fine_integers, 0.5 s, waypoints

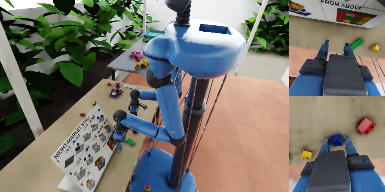R 289 -99 22, 0 0 -100, 8 -100 0, 48. L 260 230 87, 0 0 -100, 0 -100 0, 50. Base. Camera -28 857 898, 21 -81 -55, -96 -28 5
28859,-9902,2230,31386,1187,31,4845,26044,22987,8666,-31390,21,16,4988,0,0,0

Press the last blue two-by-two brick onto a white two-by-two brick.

28896,-9912,1964,31392,1184,53,845,26041,22980,8665,-31389,21,17,4988,0,-1,-2
